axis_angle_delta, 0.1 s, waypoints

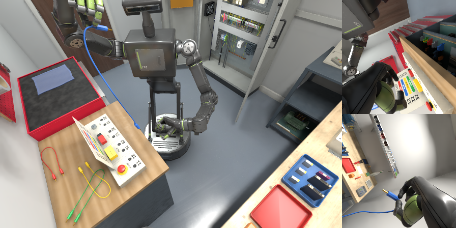R 519 -17 1551, 64 6 -76, 41 82 41, 0, tips 18 37 106, 19 56 108, 6 45 64, -10 43 57, -22 42 52. L 508 73 1026, 55 -78 -30, 82 57 0, 15, tips 17 -26 106, 17 -68 108, 6 -44 74, -10 -40 66, -22 -39 60. Base. Camera 926 232 1724, -61 -11 -78, -9 99 -7

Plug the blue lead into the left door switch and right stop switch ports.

right position: 0.7 5.3 -8.3; rotation: 0.47 0.32 -0.82 3.5; gripper: 0.0; thumb: 0.0 0.4 -0.1; index: 0.0 -0.3 -0.2; middle: 0.0 0.0 0.0; ring: 0.0 0.0 0.0; little: 0.0 0.0 0.0
left position: 0.0 -0.1 0.0; rotation: 0.99 0.13 -0.08 0.1; gripper: 1.5; thumb: 0.0 0.0 0.0; index: -0.1 0.0 0.0; middle: 0.0 0.0 -0.1; ring: 0.0 0.0 -0.1; little: 0.0 0.0 0.0
base: 0.0 0.0 0.0
